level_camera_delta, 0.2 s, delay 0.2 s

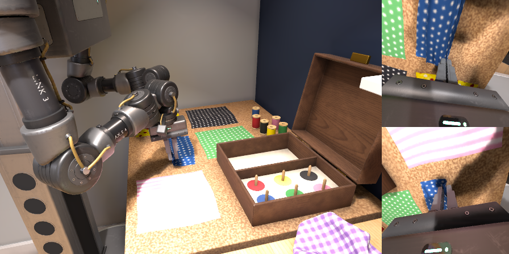R -83 430 685, 7 100 1, -98 7 -20, 9. L -116 429 846, 8 99 -9, -98 6 -19, 2. Camera 461, -3 44 90, 100 6 0

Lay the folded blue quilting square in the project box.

R527458503501495487499 L520458503494496483501
